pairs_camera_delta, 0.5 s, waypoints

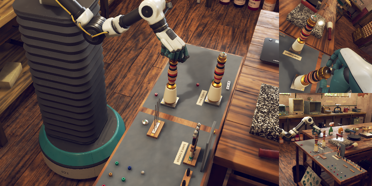R 132 -126 1336, -1 74 67, 82 39 -42, 20, tips 16 22 107, 17 71 108, 7 43 70, -10 41 61, -21 39 56. Base. Camera 1895, 1 -74 -67

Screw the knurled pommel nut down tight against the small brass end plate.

position x=+2 y=+0 z=+0 rotation rx=+1.1 ry=-47.5 rz=-43.1 grip=-1 thumb thumb_x=+1 thumb_y=+3 thumb_z=+0 index index_x=+1 index_y=-3 index_z=+0 middle middle_x=+0 middle_y=+0 middle_z=+3 ring ring_x=+0 ring_y=+0 ring_z=+4 little little_x=+0 little_y=+0 little_z=+4 | base forward=+0 left=+0 turn_left=+0.0
